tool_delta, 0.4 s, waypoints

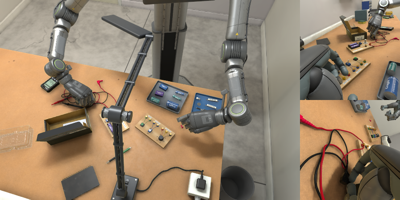R -359 950 576, -6 92 -39, 98 -2 -19, 0, tips 19 47 127, 22 67 130, 8 53 75, -12 51 67, -26 50 61. L 159 866 459, -33 85 42, 92 18 34, 27, tips 19 -24 128, 19 -87 130, 8 -52 88, -12 -48 78, -26 -47 71. Camera 960, -1 84 54, 100 1 0

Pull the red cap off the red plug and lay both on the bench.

R512482478500500500500t502505497i501493496m500500499r500500500l500500499 L500500500500499500501t500500500i501500500m500500500r500501499l500500499
